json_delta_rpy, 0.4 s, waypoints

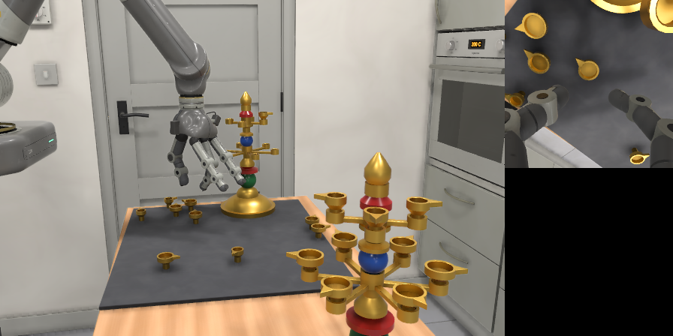R 519 46 124, -2 -1 -100, 76 -64 0, 44, tips 0 -35 176, 30 124 157, 0 32 178, -30 122 159. Base. Camera 616 -1077 438, 4 97 -25, 100 -5 -2

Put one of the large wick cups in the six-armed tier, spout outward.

{"arm": {"position": {"x": 0.9, "y": 0.7, "z": -47.1}, "rotation": {"roll": 0.9, "pitch": -0.7, "yaw": 27.4}, "thumb": {"thumb_x": 0.0, "thumb_y": -0.1, "thumb_z": -0.1}, "index": {"index_x": 0.0, "index_y": 0.1, "index_z": -0.1}, "middle": {"middle_x": 0.0, "middle_y": 0.1, "middle_z": -0.1}, "ring": {"ring_x": 0.0, "ring_y": 3.6, "ring_z": -3.6}}}
